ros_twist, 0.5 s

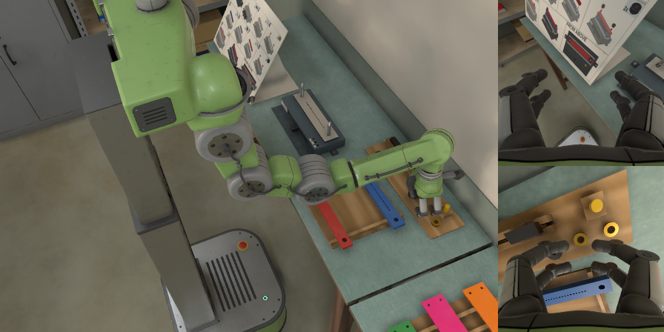R 588 -294 885, 8 -3 -100, -30 -95 0, 29, tips 18 -23 131, 18 22 131, -18 23 131, -18 -23 131. L 254 306 956, 51 61 -61, 77 -64 0, 101, tips 18 59 146, 18 -58 147, -18 -58 146, -18 59 147. Base. Camera -43 -822 1999, 16 60 -78, 93 -36 -8

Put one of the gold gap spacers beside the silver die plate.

right_twist: {linear: {x: -0.008, y: 0.002, z: -0.054}, angular: {x: 0.13, y: 0.36, z: 0.00}}
right_gripper: {position: 0.030}
right_thumb: {thumb_x: 0.000, thumb_y: 0.000, thumb_z: 0.000}
right_index: {index_x: 0.000, index_y: 0.000, index_z: 0.000}
right_middle: {middle_x: 0.000, middle_y: 0.000, middle_z: 0.000}
right_ring: {ring_x: 0.000, ring_y: 0.000, ring_z: 0.000}
left_twist: {linear: {x: 0.001, y: 0.000, z: 0.000}, angular: {x: 0.00, y: 0.00, z: 0.00}}
left_gripper: {position: 0.101}
left_thumb: {thumb_x: 0.000, thumb_y: 0.000, thumb_z: 0.000}
left_index: {index_x: 0.000, index_y: 0.000, index_z: 0.000}
left_middle: {middle_x: 0.000, middle_y: 0.000, middle_z: 0.000}
left_ring: {ring_x: 0.000, ring_y: 0.000, ring_z: 0.000}
cmd_vel: {linear: {x: 0.000, y: 0.000}, angular: {z: 0.000}}
